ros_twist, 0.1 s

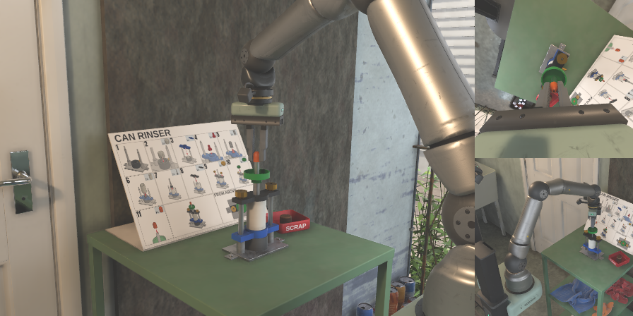R 571 -76 227, 0 0 -100, 85 53 0, 15. Camera -201 701 450, 72 -67 -20, -68 -73 1

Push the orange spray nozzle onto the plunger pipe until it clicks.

twist: {linear: {x: 0.000, y: 0.000, z: -0.009}, angular: {x: 0.00, y: 0.00, z: 0.00}}
gripper: {position: 0.000}
